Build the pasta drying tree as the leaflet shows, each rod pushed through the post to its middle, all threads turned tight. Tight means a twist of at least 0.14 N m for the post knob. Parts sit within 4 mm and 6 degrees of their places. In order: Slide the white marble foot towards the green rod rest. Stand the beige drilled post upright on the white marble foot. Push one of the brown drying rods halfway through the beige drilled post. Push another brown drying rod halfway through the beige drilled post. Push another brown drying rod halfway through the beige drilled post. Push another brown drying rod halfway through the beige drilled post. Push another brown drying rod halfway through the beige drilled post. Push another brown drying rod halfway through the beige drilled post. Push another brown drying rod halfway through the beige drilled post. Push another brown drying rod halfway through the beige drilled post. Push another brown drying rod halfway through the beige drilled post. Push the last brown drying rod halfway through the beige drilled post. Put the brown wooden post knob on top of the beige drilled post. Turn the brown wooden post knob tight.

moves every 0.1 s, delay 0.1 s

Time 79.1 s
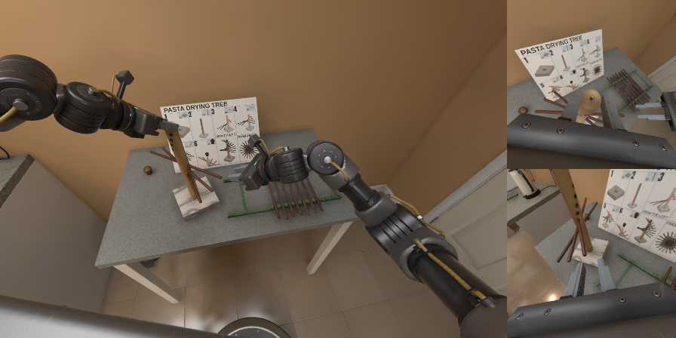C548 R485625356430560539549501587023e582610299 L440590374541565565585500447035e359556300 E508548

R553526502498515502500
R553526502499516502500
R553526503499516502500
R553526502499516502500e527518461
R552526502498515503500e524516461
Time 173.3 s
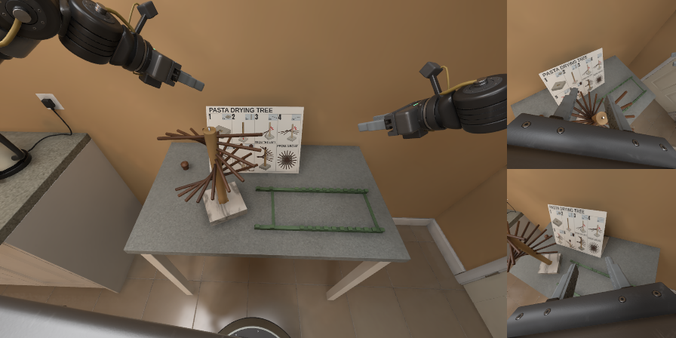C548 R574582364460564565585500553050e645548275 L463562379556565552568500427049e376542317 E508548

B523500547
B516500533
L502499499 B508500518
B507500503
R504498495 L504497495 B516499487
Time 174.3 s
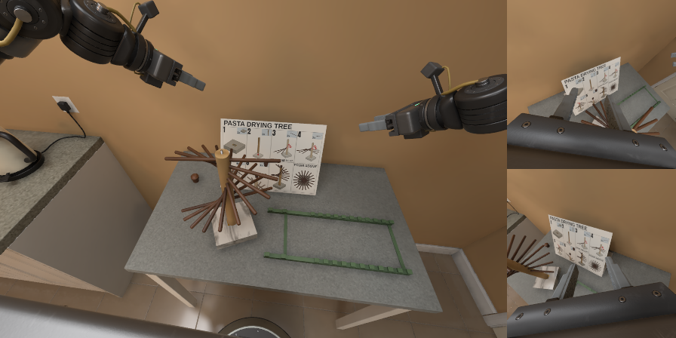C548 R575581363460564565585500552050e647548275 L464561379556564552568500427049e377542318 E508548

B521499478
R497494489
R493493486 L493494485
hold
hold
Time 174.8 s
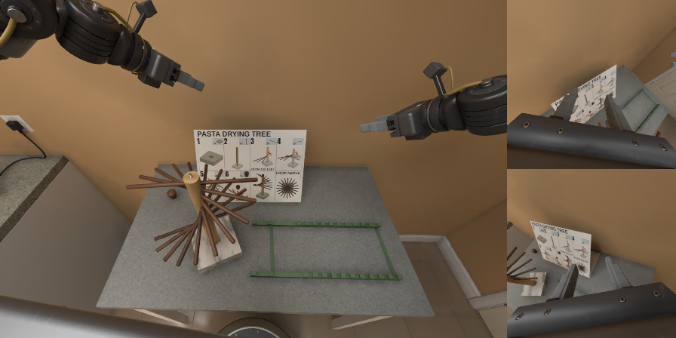C548 R574582361459564565585501553050e645548271 L463562377556565551567500426049e374542313 E508548

hold
hold
hold
hold
hold
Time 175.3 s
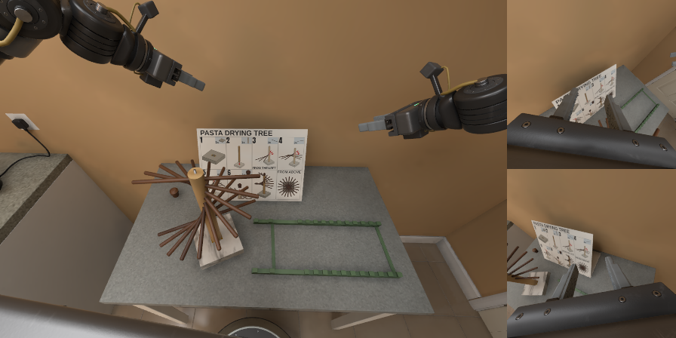C548 R575582363460565565585500552050e645548274 L463562379556565551567500426049e375542316 E508548

hold
L497506498500501501500
L495517503498503503503
L489531504497505507500
L483540501496507509503
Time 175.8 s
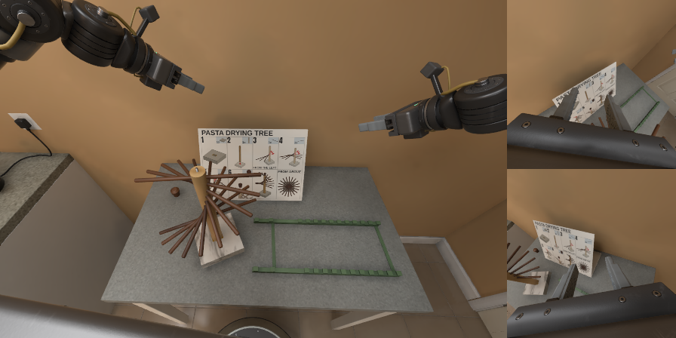C548 R575581364460564565585500552050e646548276 L462564379556566550566501425051e375544318 E508548

L478548496496508511500
L475551495496509511500e494506494
L474554496495510512500e494505495
L475554499495510512503e498507498
L476556499495510513500
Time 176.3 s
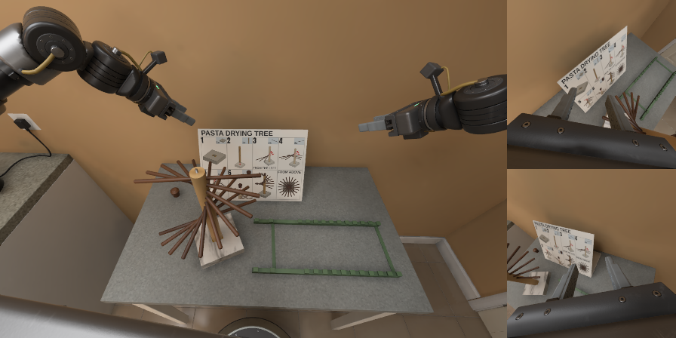C548 R575581364460564565585500552050e646548276 L451589379549579537553506416054e373548316 E508548

L475555499495509513500
L475554498495509512500
L474555497495510512500
L473555497495510513500
L474554498495509513500
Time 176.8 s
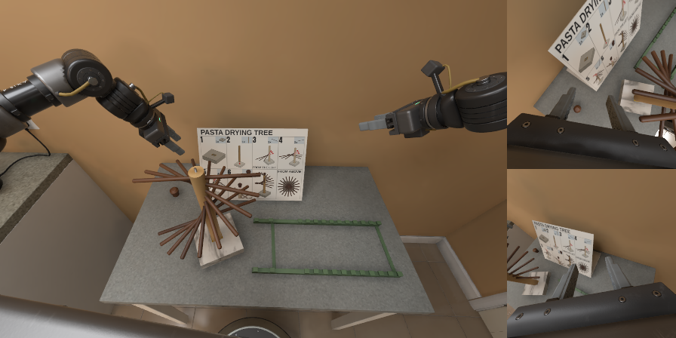C548 R575581364460564565585500553050e646548276 L438617377536591521536508407057e374554317 E508548

L474554499495509513500
L474554499495510513500
R500500500 L474554498495510513500
L474553498496509513500
L475551499496509512500
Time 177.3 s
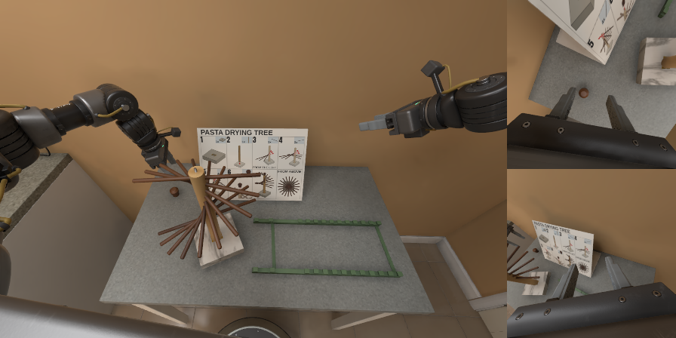C548 R575581363460564565585500552050e645548276 L425645376516598507517505402057e381562322 E508548

L478549499496508510500
L484544499497506508500
L490537500499504505500
L495526500500502503500
L497516500
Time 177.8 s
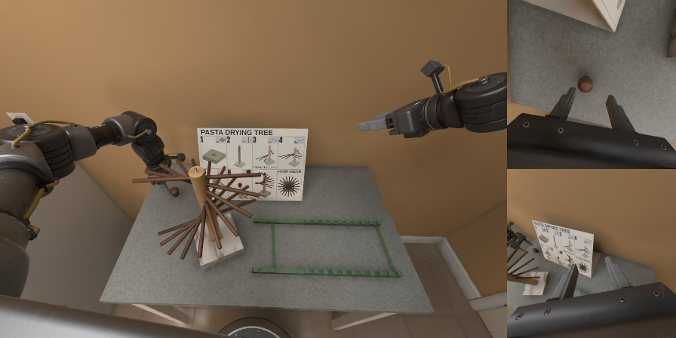C548 R575581364460564565585500552050e646548276 L415669376501600500504500400057e392573326 E508548

L500506500
hold
hold
hold
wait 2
L500499501
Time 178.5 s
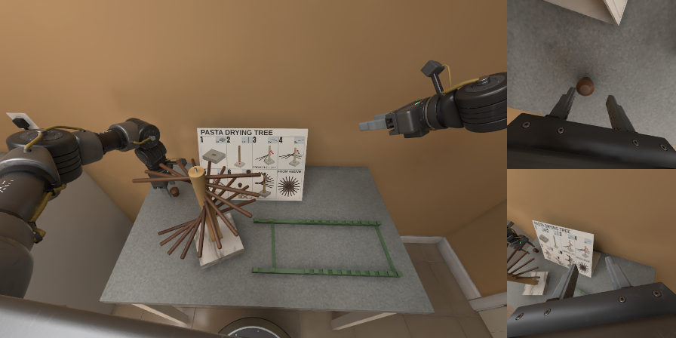C548 R575581364460564565585500553050e646548276 L414673376500600500504500400057e393575326 E508548

hold
hold
hold
L501503503
L502507506
L503513507
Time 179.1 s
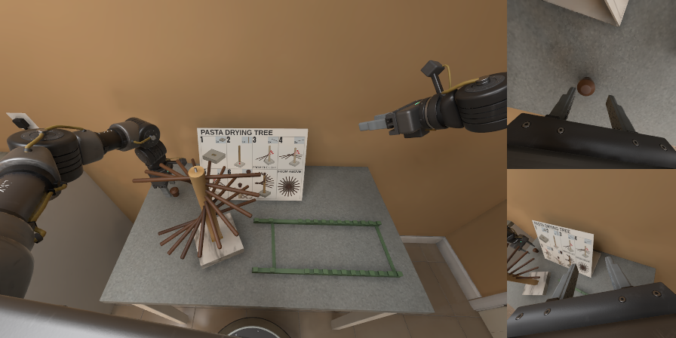C548 R575581364460564565585500553050e646548276 L414673377500600500504500400057e394575327 E508548

L502517505
L501518503
L500515501
L500508500
hold
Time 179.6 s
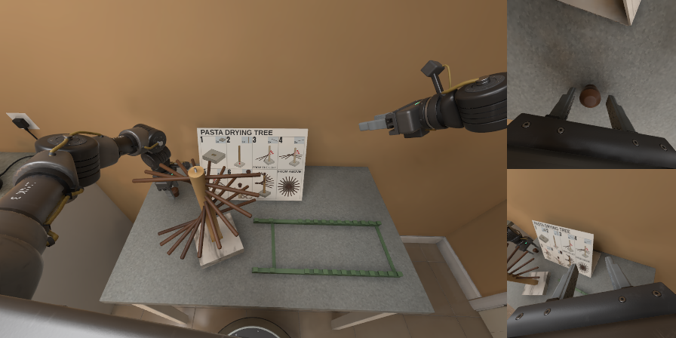C548 R575581364460564565585500552050e645548276 L415681379500600500504500400057e401580328 E508548

L500500500
L500500500500500500460
L500500500500500500460
L500500500500500500460
L500500500500500500460
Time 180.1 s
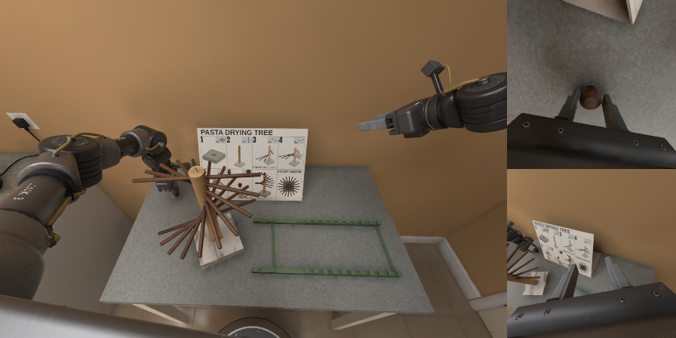C548 R575581364460564565585500553050e645548276 L415682379500600500504500400035e401581328 E508548

hold
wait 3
L500495499
L500489499
L500478500
L502469499
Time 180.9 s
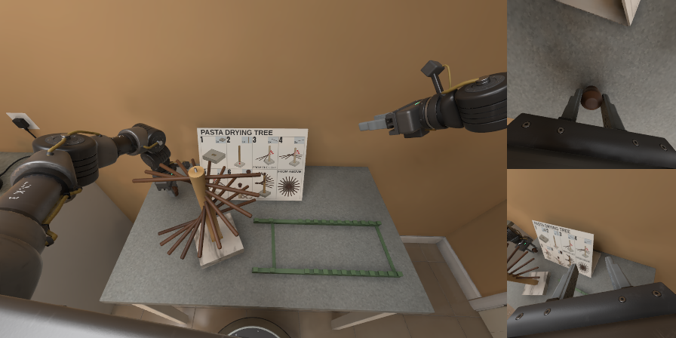C548 R575581364460564565585500553050e646548276 L415679379500600500504500400034e400579328 E508548

L503459496500499500500
L505454493
L508448491499498500500
L510446489499498500500e487461499
L512446489499498500500e491453499
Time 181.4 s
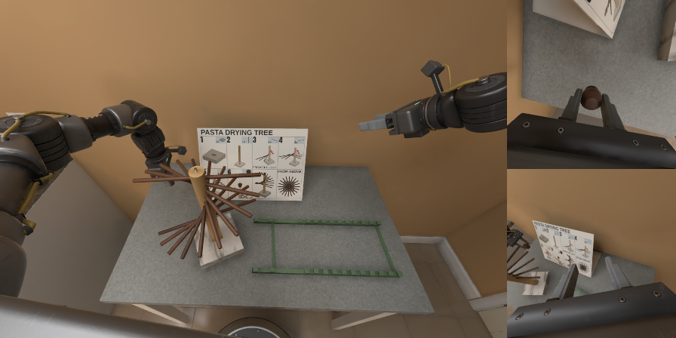C548 R575581364460564565585500553050e646548276 L418656376500600501506501400034e391567327 E508548

L512445488499498500500e493450500
L512445487499498500500e495449497
R500499500 L512444488499498500500e499447496
L511446487499497500500e501449494
L512445487e504447492
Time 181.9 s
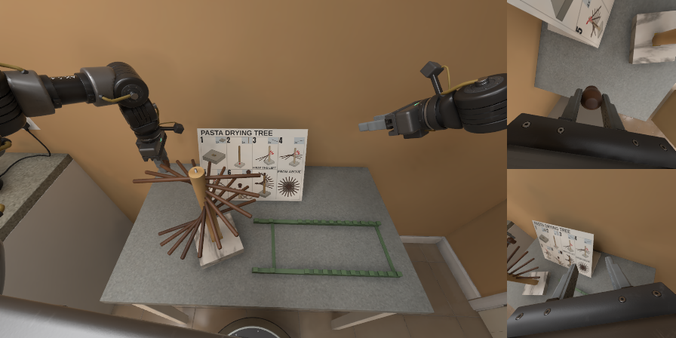C548 R575581364460564565585500553050e646548276 L424629370500600501509501400034e387543326 E508548

L514447485499497500500e505453491
L518451482499496500500e506457490
L523457477499495500500e507463490
L527461472499495500500e510463490
L531465468499494500500e511467490
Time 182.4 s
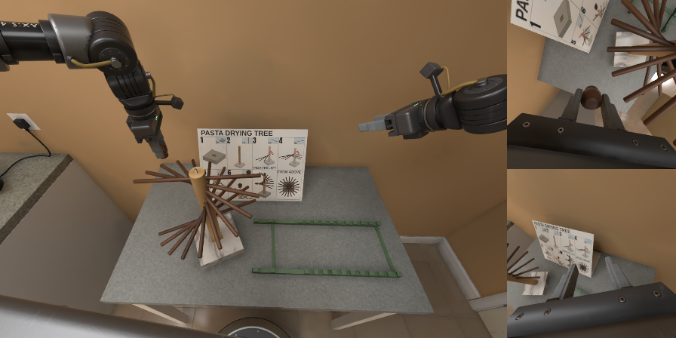C548 R575581364460564565585500553050e646548276 L433604361500600501516501401034e389520321 E508548

L533467466500494500500e513467490
L534468465499494500500e516466489
L534468466499494500500
L534468466499493500500
L533469466499493500500
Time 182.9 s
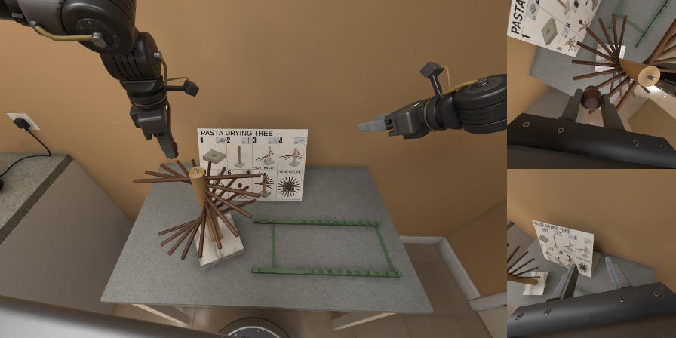C548 R575581364460564565585500553050e646548276 L448588345499600501525501403034e396503315 E508548

L533470466499494499500
L531473468499494499500
L526482474499495500500
L519493481499497500500e514490497
L511506489499498500500e509498502
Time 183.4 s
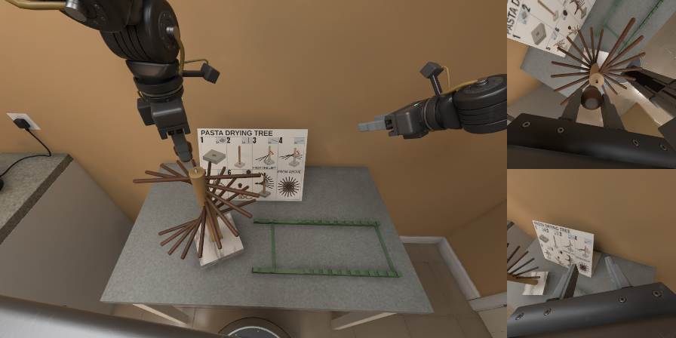C548 R575581364460564565585500553050e646548276 L464574328499600501536501407034e404493312 E508548

L505513496
L501513499
L500510500
hold
L500501499
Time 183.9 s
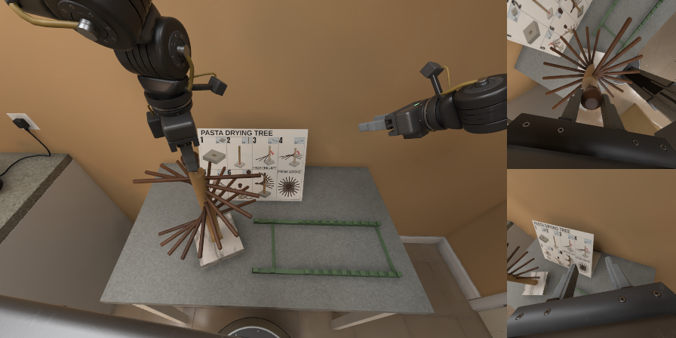C548 R575581364460564565585500553050e646548276 L466580326499600500538500407034e407494313 E508548

hold
hold
hold
L500501501
L500502502
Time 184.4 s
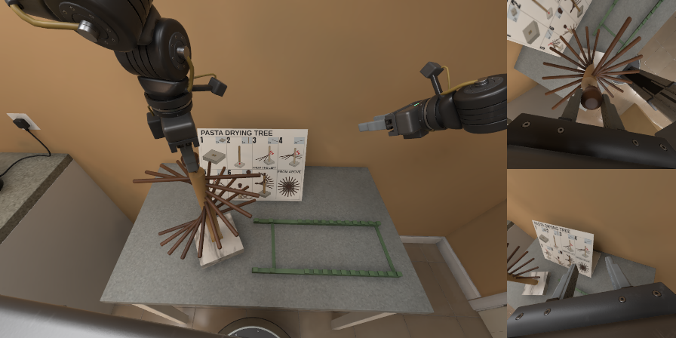C548 R575581364460564565585500553050e645548276 L466580326499600500538500407034e407494314 E508548

L500502502
L501503503
L501504504
L501505503
L500505502
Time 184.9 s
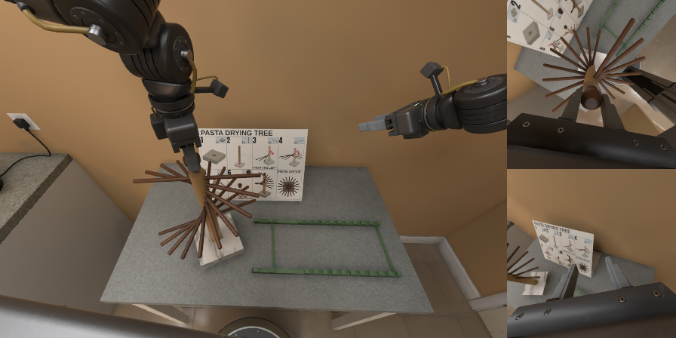C548 R575581364460564565585500552050e646548276 L467581328499600500538500407034e408495315 E508548

L500505501
L500505500
L500506499
L500506499
L500505500
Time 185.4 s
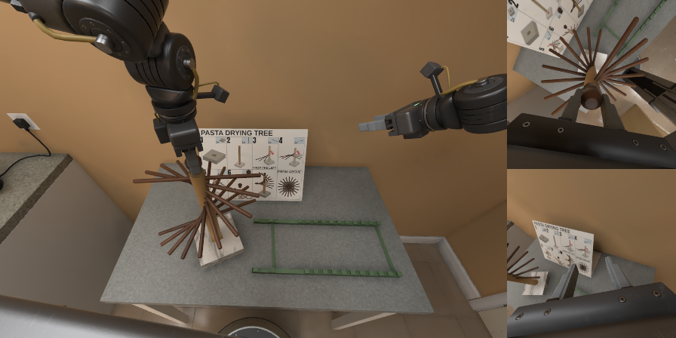C548 R575581364460564565585500553050e646548276 L467584328499600500538500407034e408497317 E508548

L500500500
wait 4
L500500500
L500500500500500500513
hold
hold
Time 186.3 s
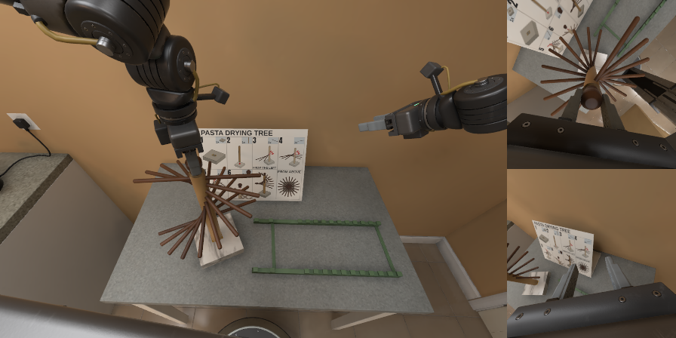C548 R575581364460564565585500553050e646548276 L467585328499600500538500407034e408497317 E508548

hold
hold
L500500500500487500500
L500500500501466500500
L500500500501452500500
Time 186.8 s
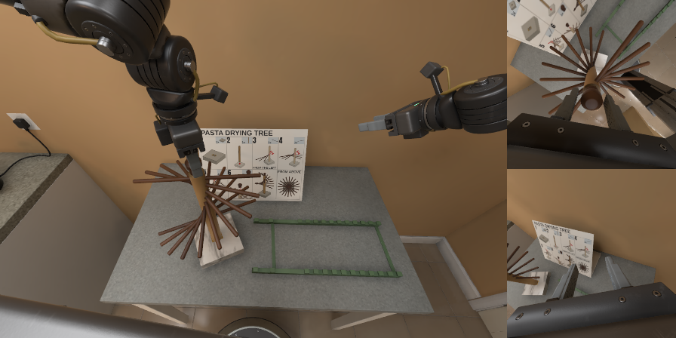C548 R575581364460564565585500553050e646548276 L467585328499600500549500413047e408497317 E508548

L499500500500448499500e498501500
L499500500500447499500
L499500500500447500500
L500500500500447500500
L501500500500447500500e500501500
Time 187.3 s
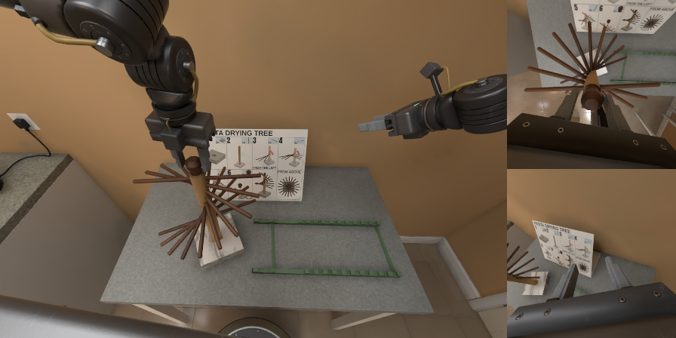C548 R575581364460564565585500553050e646548276 L467585328500600500599500488047e408499318 E508548

L500500500500446500500
L500499500500447500500
L500499500500447500500e500500501
L499500500500447500500
L500500500500448500500e501495497
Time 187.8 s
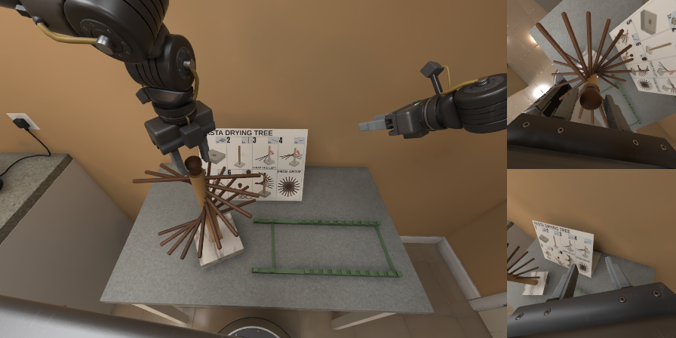C548 R575581364460564565585500553050e646548276 L467584328500600500567500574047e407499318 E508548

L500500499500448500500e502491494
L500500499500447500500
L500500499500447500500
L500500500500460500500e500500500
L499500501500481500500
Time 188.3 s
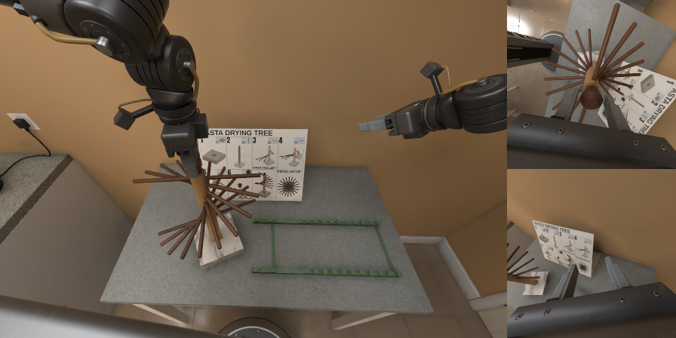C548 R575581364460564565585500553050e645548276 L467584328500600500481500598047e408498317 E508548

hold
L500500499500500500460
L501500499500500500460
L501500500500500500460
L500500500500500500460
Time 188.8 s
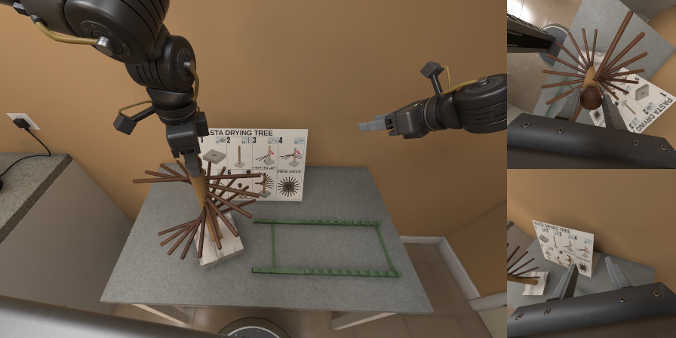C548 R575581364460564565585500553050e646548276 L467585328499600500472500596036e408497317 E508548

hold
L500500500500514500500
L500500500500535500500
L500500500500550500500
L500500500500554500500e500497498
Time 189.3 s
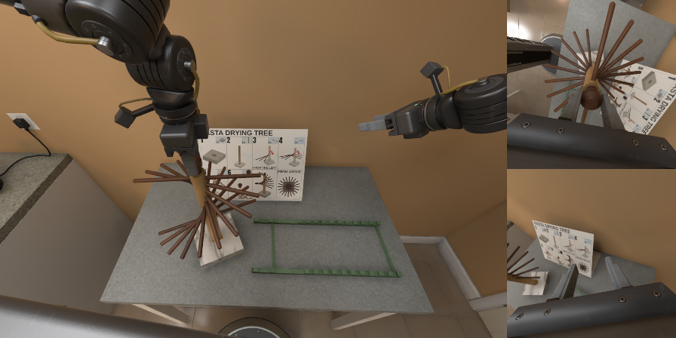C548 R575581364460564565585500553050e646548276 L467585328500600500494500600034e408497317 E508548

L500500500500555500500
L500500500500555500500
L499500500500555500500e501497498
L499500500500555500500
L500500500500555500500
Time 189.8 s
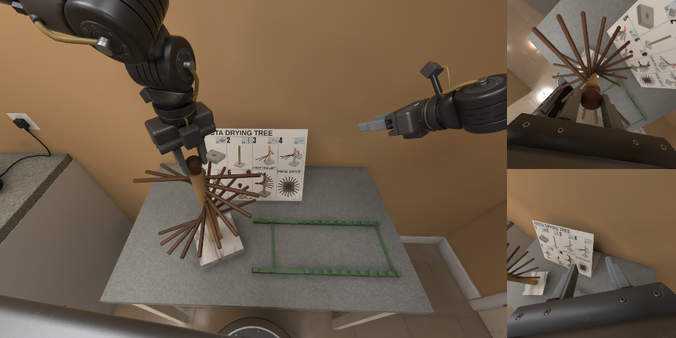C548 R575581364460564565585500553050e646548276 L467585328500600500585500553034e408497316 E508548

L500500500500555501500
L500500500500554501500e502496498
L499500500500554501500
L499500499500555501500
L499500500501555501500e502497498
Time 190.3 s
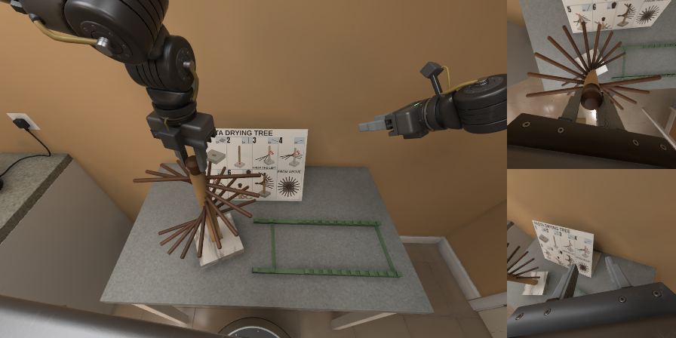C548 R575581364460564565585500553050e646548276 L467585328500600500595500469034e408496316 E508548

L499500500501555501500
L500500500500555501500e503496498
L500500501500554501500
L500500501501556501500
L500500500501555500500e502496498
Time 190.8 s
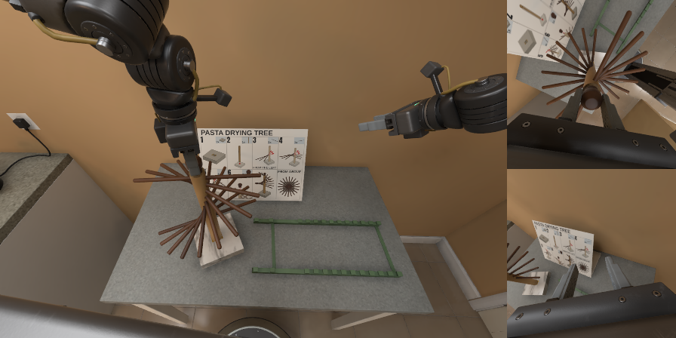C548 R575581364460564565585500553050e646548276 L467585328500600500517500401034e409495315 E508548

L500500500501555500500
L500501500500554500500
L499501500500555500500e501498498
L499501501500555500500
L500501500500554500500
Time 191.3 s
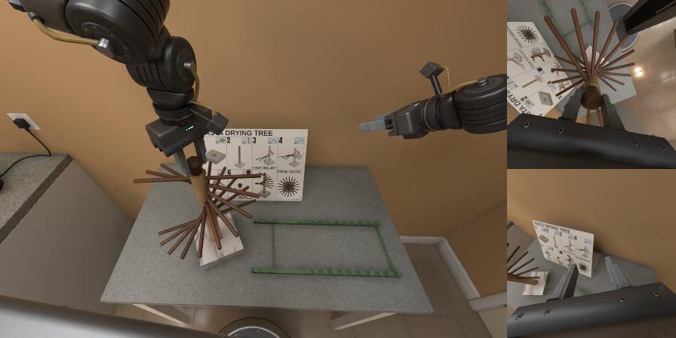C548 R575581364460564565585500553050e646548276 L467585328500600500427500431034e409493315 E508548

L500501500500541500500
L500501500500520500500
L500500500500505500500
hold
hold
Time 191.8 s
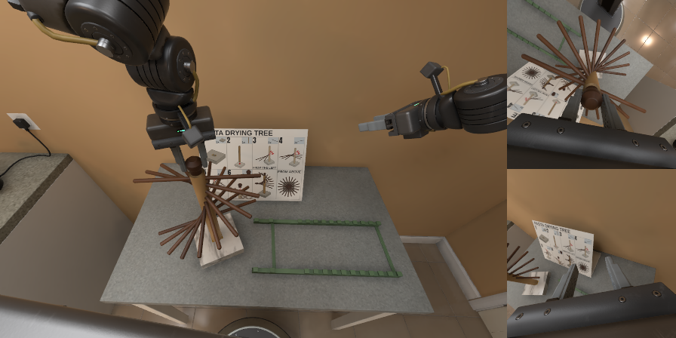C548 R575581364460564565585500553050e646548276 L467585328500600500404500472034e409493314 E508548

hold
hold
L500501500
L499501499
hold
hold
L500501500500500500513
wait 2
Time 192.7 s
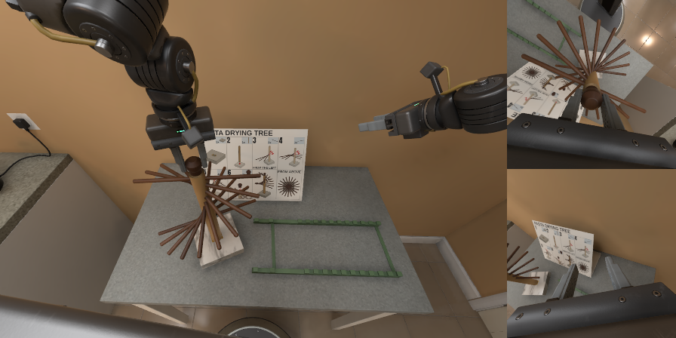C548 R575581364460564565585500553050e646548276 L467585328500600500404500471034e409493314 E508548

hold
hold
L500500500500487500500
L500500500500465500500e501499499
L500500500500450500500
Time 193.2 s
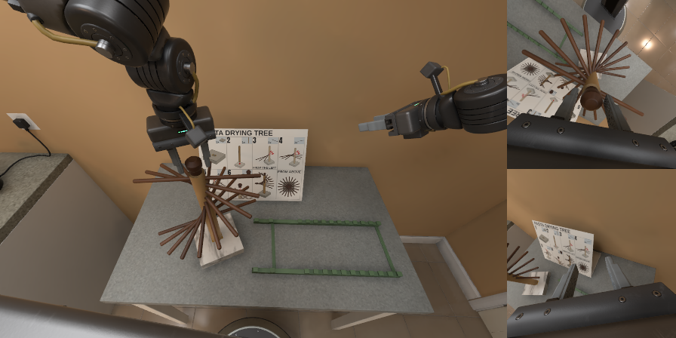C548 R575581364460564565585500553050e646548276 L467585328500600500409500459047e409494315 E508548

L500499500500446500500
L500499500501446500500e499501501
L499500500501446500500
L499501499500445500500
L500500499500445499500e499501501
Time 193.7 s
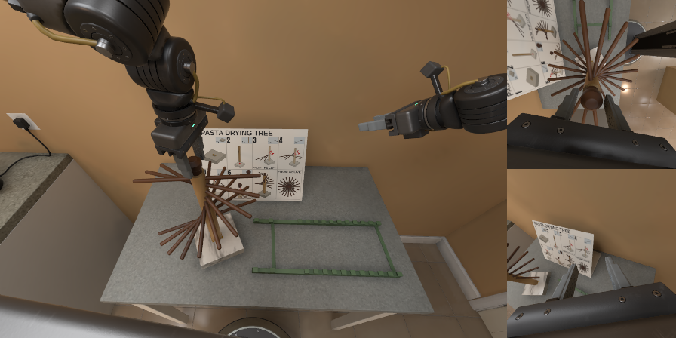C548 R575581364460564565585500553050e646548276 L467585328499600501481500402047e409494315 E508548

L500500500500445499500
L500500500500446500500
L500500500500446500500e501502501
L500499500500446500500
L500500500500446500500
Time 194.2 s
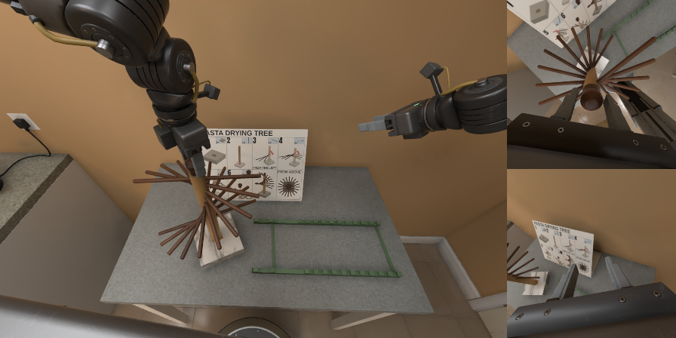C548 R575581364460564565585500552050e646548276 L467585328500600500571500430047e409495316 E508548

L500500500500446500500e500501500
L500500500501445500500
L500500499501445500500
L500500499500446500500e500501501
L500500500500446500500
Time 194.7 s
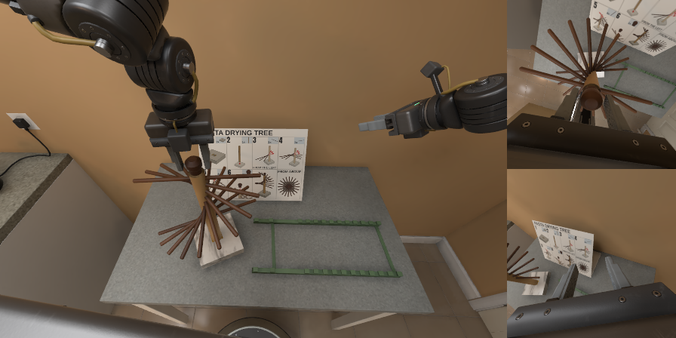C548 R575581364460564565585500553050e646548276 L467585328500600501598500520047e408496316 E508548

L500500500500445500500
L500500500500446500500e499501501
L499500500500446500500
L499500500500446500500
L500500500500445499500e499501501
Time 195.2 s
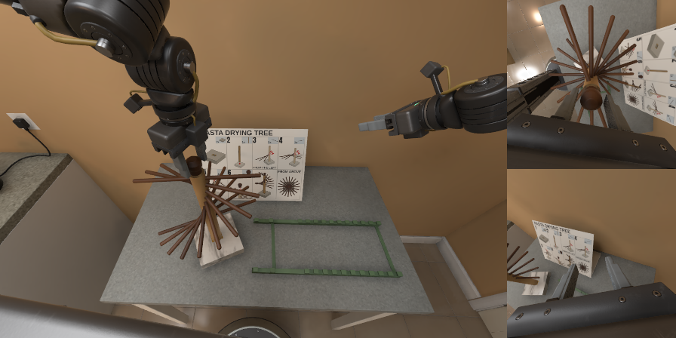C548 R575581364460564565585500553050e646548276 L467585328499600500538500592047e408497317 E508548

L500500500500446499500
L500500500500459500500
L500500499500480500500
hold
L500500500500500500460
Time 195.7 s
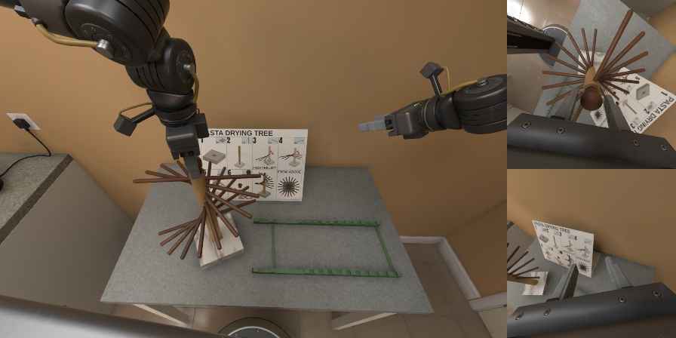C548 R575581364460564565585500552050e646548276 L467585328500600500473500596047e408498317 E508548

L500500500500500500460
L500500500500500500460
L500500500500500500490
L500500500500500500490
L500500500500514500490
L500500500500535500500
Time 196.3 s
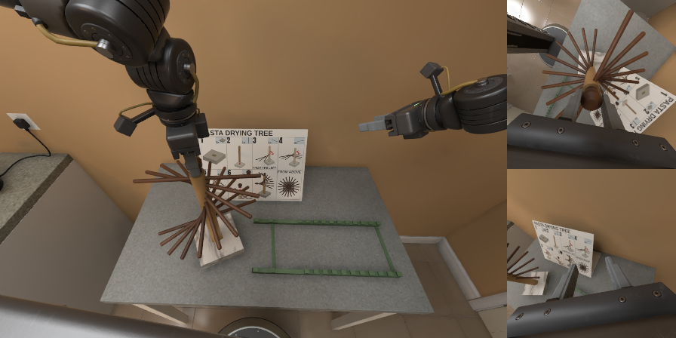C548 R575581364460564565585500553050e646548276 L467585328500600500473500596034e408498317 E508548

L500500500500550500500e501497498
L499500500500554500500
L500500499500555500500
L500500499500555500500e501497498
L500500500500554501500
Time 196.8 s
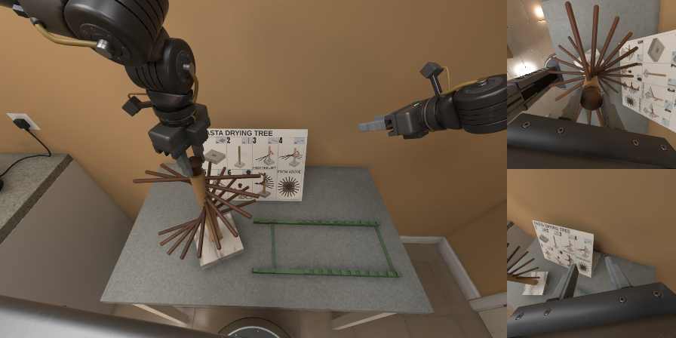C548 R575581364460564565585500553050e646548276 L467585328500600500542500591034e408497317 E508548

L499500500500555501500
L500500500500555501500
L499500500500554501500e502497498
L499500500500555501500
L499500500500554501500
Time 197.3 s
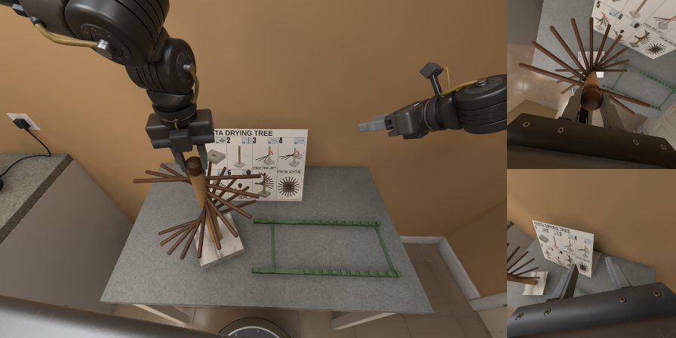C548 R575581364460564565585500553050e646548276 L467585328500600500600500506034e408496316 E508548

L500500500500555501500e502497499
L500500500500555501500
L500500500500555501500
L499500500500555501500e502496497
L499500500500555501500
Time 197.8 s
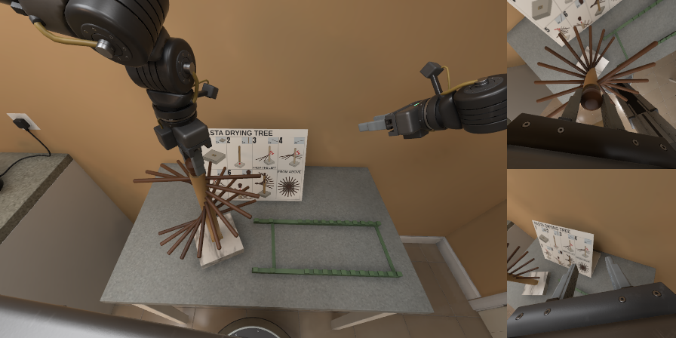C548 R575581364460564565585500553050e646548276 L467585328500600500561500421034e408496316 E508548

L499500500501555500500
L500500500501554500500e501497499
L500500500500555500500
L500500500500555500500
L500500500500555500500e501497498
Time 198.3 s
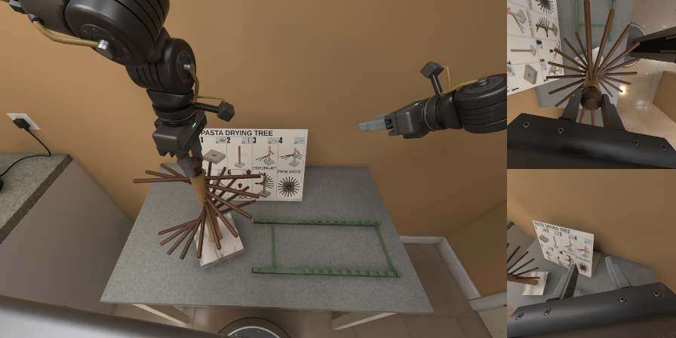C548 R575581364460564565585500553050e646548276 L467585328500600500468500405034e409494315 E508548

L500500500500555500500
L500500500500555500500
L500500500500542500500
L500500500500521500500
hold
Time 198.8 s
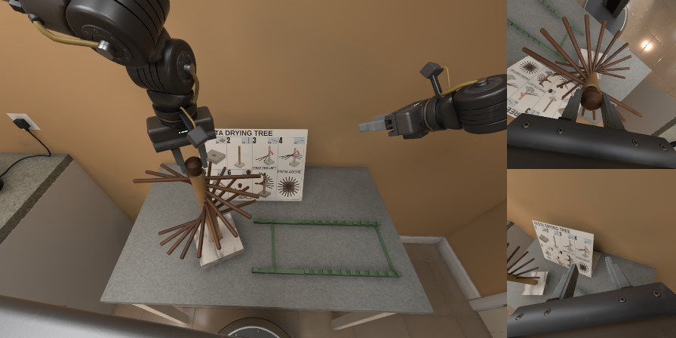C548 R575581364460564565585500553050e646548276 L467585328500600500405500468034e409494315 E508548

hold
L500500500500499500513
hold
L500500500500500500500
hold
